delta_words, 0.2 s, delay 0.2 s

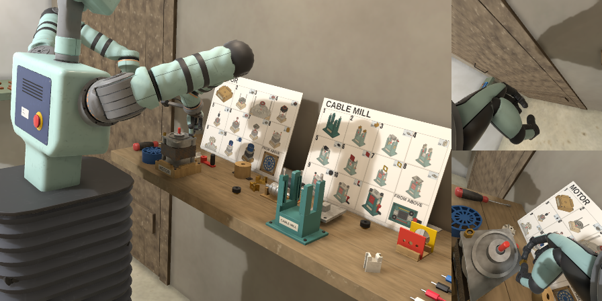R -77 486 1596, -1 100 -1, 35 1 94, 0, tips 14 29 89, 21 46 92, 6 36 57. L -338 459 1935, 0 100 0, 13 0 -99, 9, tips 15 -24 91, 14 -55 92, 5 -36 62. Base. Camera 612, 2 32 95, 100 -6 0

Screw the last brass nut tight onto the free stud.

R left 1 near 1 tipaway 1 cw 52 tipright 1t501507497i497492495m500501497 L left 1 away 1 open 1t500500500i500500500m500500500 B500500500
